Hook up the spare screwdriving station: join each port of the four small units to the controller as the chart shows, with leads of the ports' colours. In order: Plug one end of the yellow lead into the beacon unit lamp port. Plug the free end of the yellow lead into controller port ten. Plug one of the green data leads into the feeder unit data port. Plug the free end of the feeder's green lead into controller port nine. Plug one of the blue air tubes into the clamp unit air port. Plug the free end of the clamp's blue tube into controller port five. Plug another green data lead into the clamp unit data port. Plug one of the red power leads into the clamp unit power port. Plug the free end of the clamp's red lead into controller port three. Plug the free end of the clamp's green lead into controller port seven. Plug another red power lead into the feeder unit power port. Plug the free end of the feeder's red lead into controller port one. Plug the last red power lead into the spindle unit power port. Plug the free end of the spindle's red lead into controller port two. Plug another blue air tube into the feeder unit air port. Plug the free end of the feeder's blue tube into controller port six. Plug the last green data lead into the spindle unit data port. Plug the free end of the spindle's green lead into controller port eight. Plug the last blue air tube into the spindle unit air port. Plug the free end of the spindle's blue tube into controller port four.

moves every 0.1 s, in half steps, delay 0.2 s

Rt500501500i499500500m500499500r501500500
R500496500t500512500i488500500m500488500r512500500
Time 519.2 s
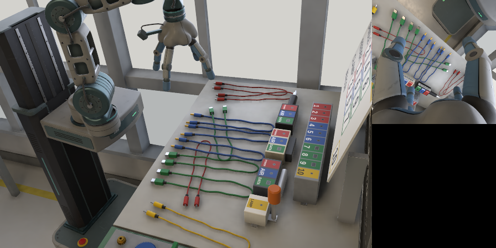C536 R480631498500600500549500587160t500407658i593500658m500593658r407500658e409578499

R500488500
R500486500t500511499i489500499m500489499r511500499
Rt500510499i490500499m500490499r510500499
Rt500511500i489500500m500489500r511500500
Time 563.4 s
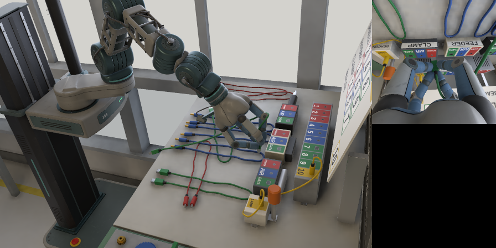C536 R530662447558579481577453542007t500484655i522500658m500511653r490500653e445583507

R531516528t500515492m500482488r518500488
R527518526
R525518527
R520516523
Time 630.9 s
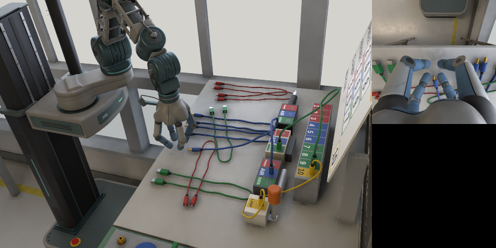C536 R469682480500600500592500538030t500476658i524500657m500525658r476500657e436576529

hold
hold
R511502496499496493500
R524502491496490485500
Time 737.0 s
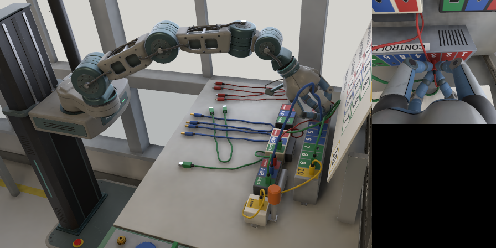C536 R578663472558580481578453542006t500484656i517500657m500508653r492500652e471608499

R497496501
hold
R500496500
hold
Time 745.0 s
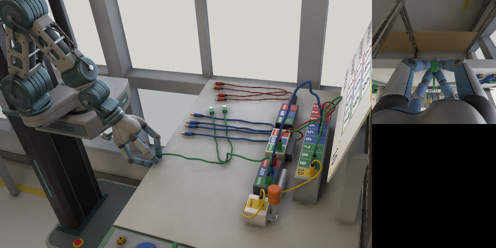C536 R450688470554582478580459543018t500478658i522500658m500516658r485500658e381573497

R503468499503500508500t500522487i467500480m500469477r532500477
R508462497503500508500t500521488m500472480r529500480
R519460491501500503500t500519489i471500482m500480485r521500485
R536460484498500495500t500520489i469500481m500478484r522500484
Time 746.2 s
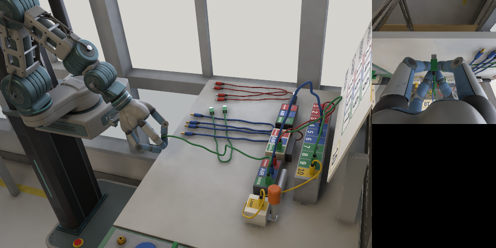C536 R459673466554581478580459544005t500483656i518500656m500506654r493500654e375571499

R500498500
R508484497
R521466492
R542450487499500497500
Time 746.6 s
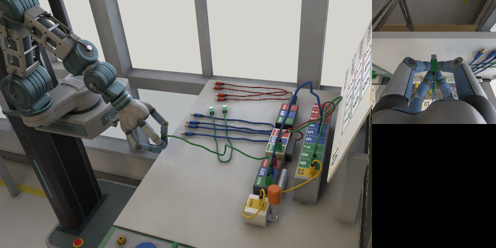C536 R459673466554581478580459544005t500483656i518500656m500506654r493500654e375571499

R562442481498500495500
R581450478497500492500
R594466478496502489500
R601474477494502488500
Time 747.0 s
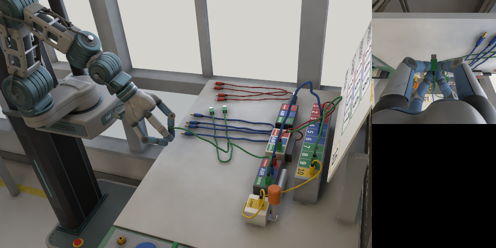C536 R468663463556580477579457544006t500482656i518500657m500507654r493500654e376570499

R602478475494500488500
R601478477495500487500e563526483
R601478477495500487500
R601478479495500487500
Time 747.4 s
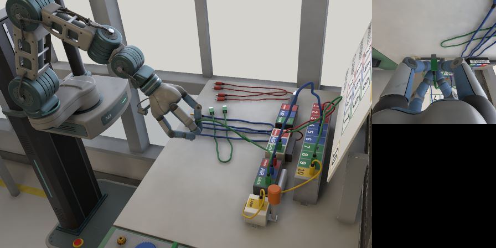C536 R489657458561575475576453545007t500482656i519500657m500508654r492500655e389572494

R602480475495502487500
R602482475495502487500
R602482475495500487500
R598488475494500488500
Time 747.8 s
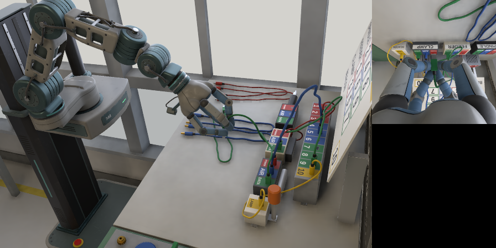C536 R511652453567569473572448546007t500482656i519500657m500508654r492500655e404578490

R591494476495500491500
R586498477497500492500
R585502474
R583508473e569546484
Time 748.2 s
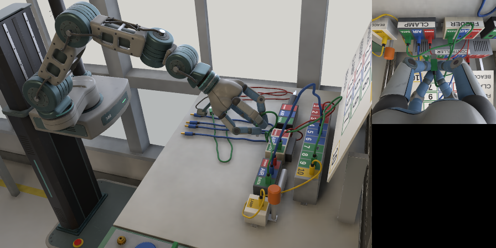C536 R532650447572563471568444547007t500482656i519500657m500508654r492500655e420584487

R580512476
R568512483
R555514491
R546516497
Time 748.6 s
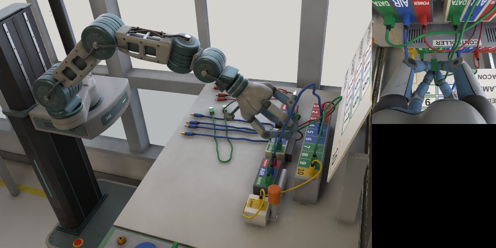C536 R550651442573562471567443548007t500482656i519500657m500508654r492500655e436593483

R539518501
R538520504
R533518505
R521510503
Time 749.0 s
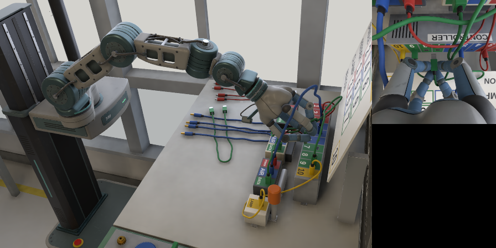C536 R560654441573562471567443548007t500482656i519500657m500508654r492500655e446600482

R508504502
hold
hold
hold
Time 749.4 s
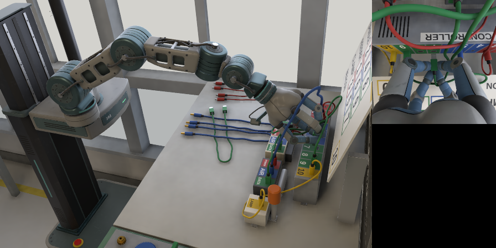C536 R565657442573561471567443548007t500482656i519500657m500508654r492500655e450603483

hold
R501504498500500496500
R504508497501500494500
R504508495502500492500
R505508498501500494500
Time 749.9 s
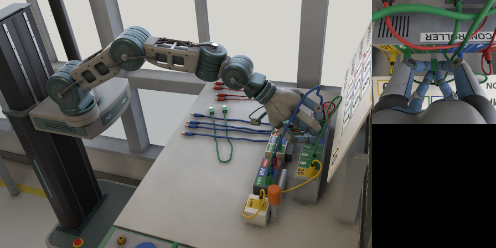C536 R565657442574560471566442548007t500482656i519500657m500508654r492500655e450603483

R503508499500500496500
R502508501
R503508499
R504506497
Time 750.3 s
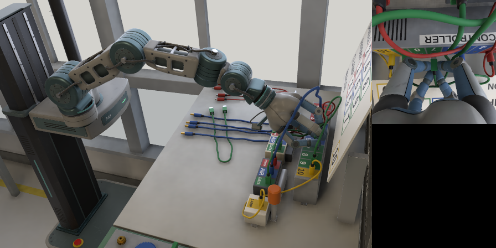C536 R566659441577557471564439548007t500482656i519500657m500508654r492500655e450604482

R505502498
R505504498
R503506499
R500510500
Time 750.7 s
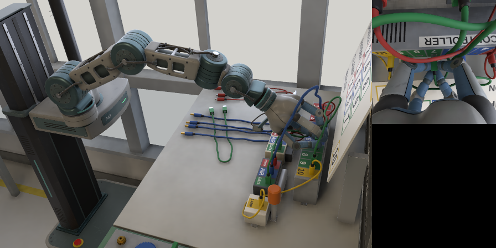C536 R567660441577557471563439547007t500482656i519500657m500508654r492500655e450605482

R500510500
hold
hold
R501514498498500499500
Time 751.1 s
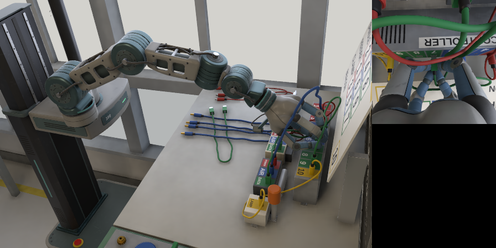C536 R567660441577557471563439548007t500482656i519500657m500508654r492500655e450605482

R503522499497500496500
R504528497498500495500
R504528497500500496500
R505528498
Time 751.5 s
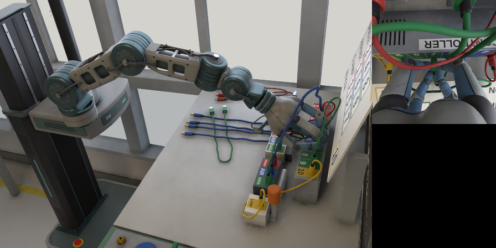C536 R567661441578555470562438548007t500482656i519500657m500508654r492500655e450606482

R505524498
R501506498
R497496501
R497494501
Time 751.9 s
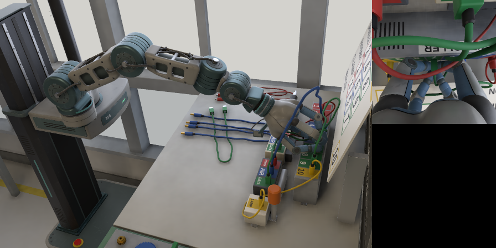C536 R567663441579554470561437548006t500482656i519500657m500507654r494500654e450607481

hold
hold
R500500500
R501504498t500525485r530500475
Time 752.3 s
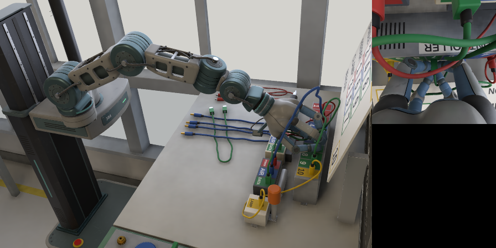C536 R566662441579554471561437548007t500482656i519500657m500508655r494500654e450606482

Rt500518490i470500481m500477483r520500484
R501500498t500504497i490500493m500499496r499500497
Rt500493501i505500500m500515502r483500503
Rt500492501i507500500m500518502r482500503
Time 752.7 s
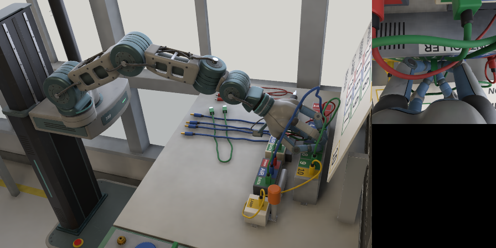C536 R567662441579554471561437548009t500482656i519500657m500510655r493500654e450606482

Rt500492502i507500501m500519504r485500504
R498498499i507500501m500518504
R489490504i506500501m500517504e488498501
R481482509m500516504
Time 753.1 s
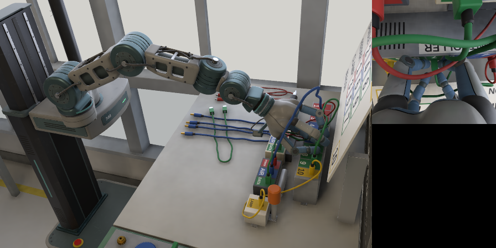C536 R566662441579554470561437548026t500475657i524500657m500520655r476500657e450606482

R471466515m500515504
R463456522499500502500t500503500m500504503r502500500
R451448543501498507500t500504500i499500500m500498501
R437448563503496512500t500504498i494500498m500495498r505500498
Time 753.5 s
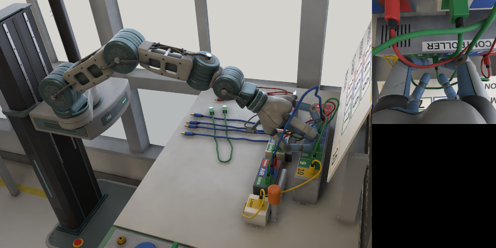C536 R561659442578555470562438548038t500472658i529500658m500529657r474500658e445603482

R426466573506494520500t500510495i482500493m500483493r516500493
R427474576507494523500t500503499i497500499m500495498r503500499
R428478583506494525500t500506499i493500497m500491497r508500497
R433484590505494527500t500508497i490500495m500488494r511500494
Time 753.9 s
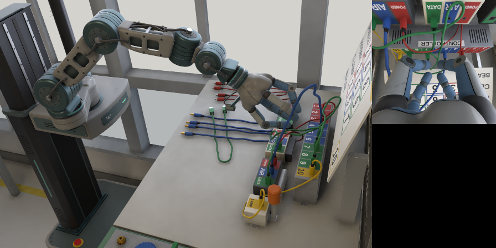C536 R548649456573563474566443549021t500480655i519500654m500520655r483500654e434591488

R442498594509492528500t500496502i504500503m500505503r492500503
R450512600511492529500
R459522602511490529500i510500505e501494527
R466530605511490529500e510504527
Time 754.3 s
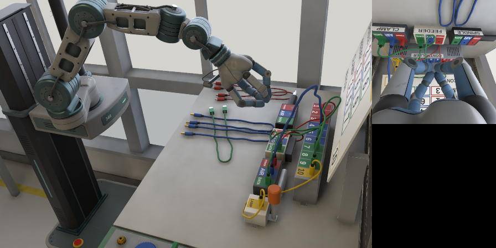C536 R534647475562576481573453550015t500482655i516500654m500516654r485500654e425582495

R468532605511490529500r498500501
R470534605511490529500t500499500
R470534605509490528500
R470534605509490528500
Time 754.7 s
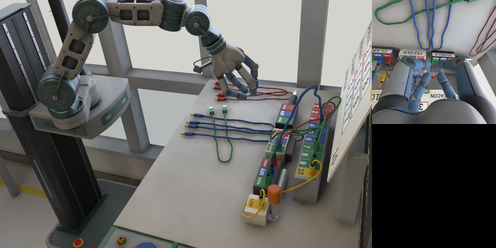C536 R527653498547588491577464552027t500477657i524500657m500523657r476500657e425581501

R468534605511490529500
R469536603511490527500
R473542595507492528500
R473550585504494529500
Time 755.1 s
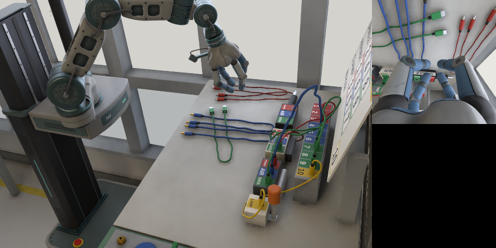C536 R520660520529596500580476555028t500476657i524500657m500523657r476500658e431581507

R477562571501496527500
R481568555497496525500
R484560539495498520500
R488546525495500515500
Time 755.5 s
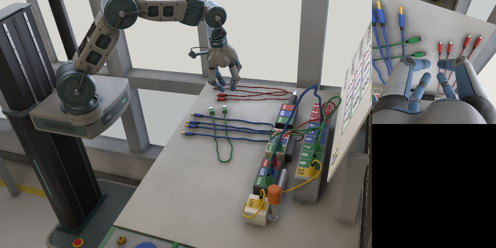C536 R514672538509600502581491558028t500476657i524500657m500523657r476500658e440585515

R494524513498500508500
R498508504
hold
hold
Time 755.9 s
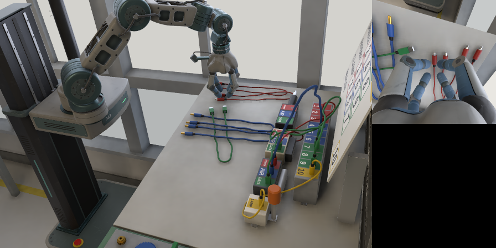C536 R512680543500600500581500559028t500476657i524500657m500523657r476500658e448590520

hold
R500506500t500505500i495500500m500495500r505500500e496508498
R498512499500502500500
R498514499t500505500m500495500r505500500
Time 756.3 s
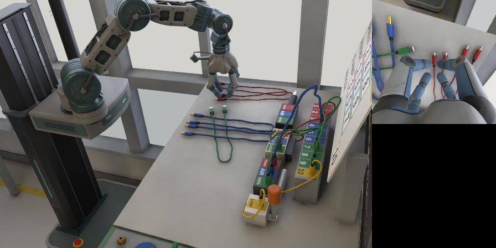C536 R512680542500600500581500559028t500476657i524500657m500523657r476500658e448590520

R499514502t500502499i498500499m500497499r503500499
R499514502t500502499i498500499m500498499r503500499
R499514502500502500500m500498499
R498512499t500501500
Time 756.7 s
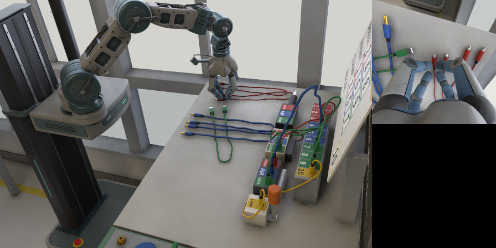C536 R511683542500600500581500558017t500482657i519500657m500518657r481500657e448592520

R498508499i499500500
R500506500
R497508501
R482506509500504500500
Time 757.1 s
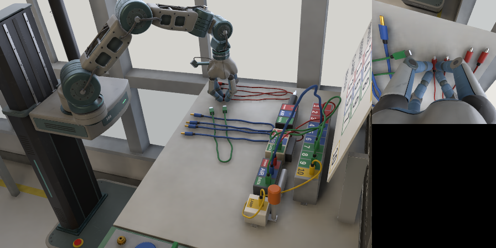C536 R511686542500600500582500557015t500483657i518500656m500517657r483500657e449593520

R463502518500510500500
R447502524500514500500
R441502527500514500500
R441502527500516500500
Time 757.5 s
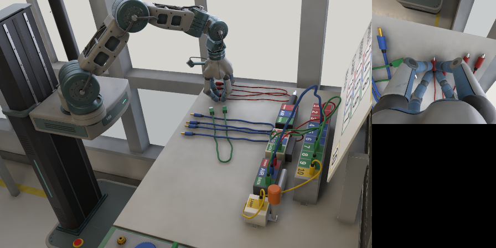C536 R506686545500600500585500553015t500483657i517500656m500517656r483500657e446591521

R442500530500516500500
R442502528499514502500
R449502524500512500500
R466502515499508497500
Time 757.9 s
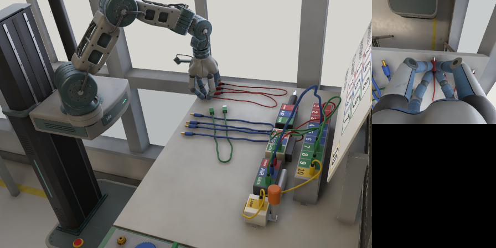C536 R494686551501600500590499543015t500483657i517500656m500517656r483500657e438587522

R481502509497504492500e475496506
R488504506494502484500e469494510
R491506505490500475500e461494517
R491506505488500470500
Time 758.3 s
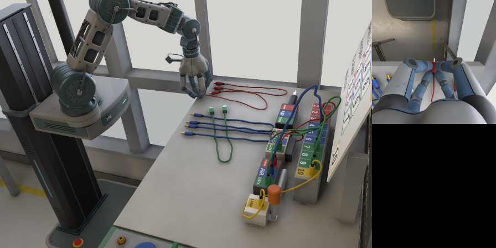C536 R487686554505600498592496538015t500483657i517500657m500517656r483500657e432584523

R492508503486500469500
R493508501485500466500
R495508502485500466500e478492532
R495506502487500467500e488492534
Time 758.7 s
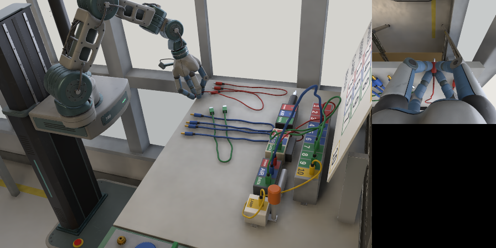C536 R486687555526596489590480539016t500482657i518500657m500517657r483500657e424583527

R497506501488500470500
R497504501490500475500e494504532
R499502502492500483500
R502502501495500491500
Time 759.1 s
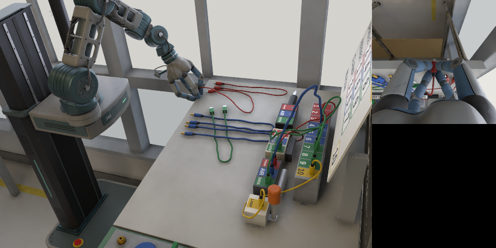C536 R485688555547586481583464542016t500482657i519500657m500517656r483500657e420582534

hold
hold
hold
R500498500t500503499i495500498m500497499r503500499
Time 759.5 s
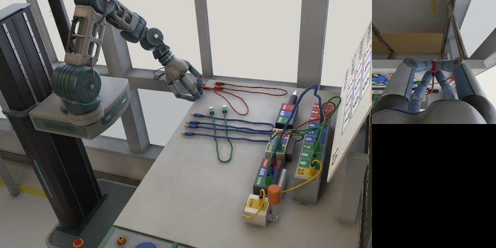C536 R485688555552582478581460543016t500481657i519500657m500517656r483500657e419582537

R500494500502500501500t500510495i485500492m500487493r513500493e505490498
R500494500t500511495i484500492m500486493r514500493e506486496
R502494501501500503500t500511494i483500491m500487493r513500493e506490496
R500486500500500504500t500511494i483500491r513500493e504488491
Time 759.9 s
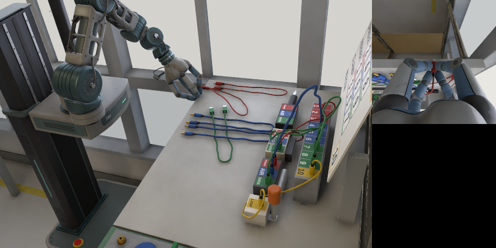C536 R485688555552583479581460543011t500483657i517500656m500513655r486500655e419581537

R500476500502500505500t500512494i482500490m500487493r513500493e501482483
R503468499503500508500t500512494i480500489m500486492r514500492e500480476
R509462495t500513493i479500488m500485491r515500491e499482475
R525460490500500500500t500514493i478500488m500484491r516500491
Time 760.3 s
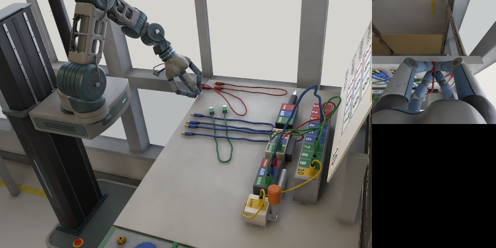C536 R485684555549585480582462542010t500483656i517500656m500513655r487500655e420578535

R539462483496500494500t500515492i477500487m500483490r517500490
R541468484495500491500i476500486m500482490r518500490
R532476489497500492500t500516492i475500485m500481489r519500489
R516486494t500517491i474500484m500480488r520500488
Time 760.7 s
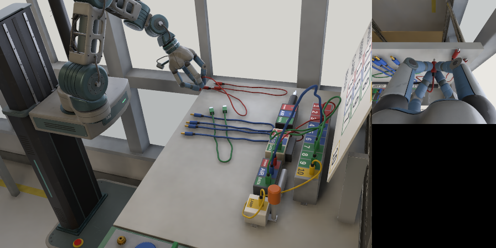C536 R491676552550584479582462543010t500483656i516500656m500512655r487500655e420575530

Rt500518490i473499483m501479487r521499487
Ri472499482m501478486r522499486
R500500500
R503496499
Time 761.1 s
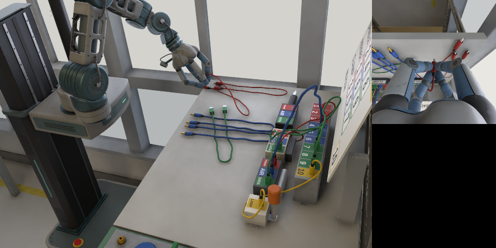C536 R494673551552583479581460543009t500484656i516500656m500512655r488500655e421575529

R512480494
R522462486
R535450463499500497500i472499482m501479487r521499487
R543450441497500496500
